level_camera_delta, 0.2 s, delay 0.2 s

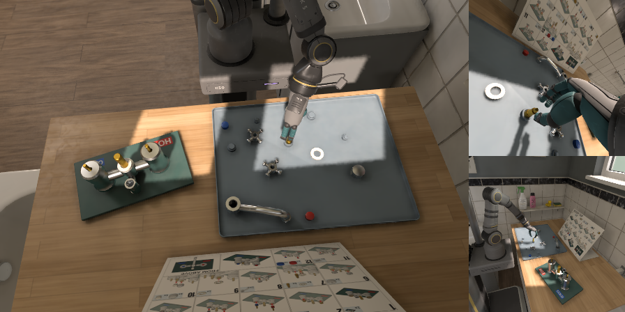R 127 687 384, 0 100 0, -48 0 -88, 22, tips 13 22 105, 20 56 106, 5 57 105. Base. Camera 1600, -3 91 41, 100 3 0

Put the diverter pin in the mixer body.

R500506498500500500500t500500500i500500500 B500500500
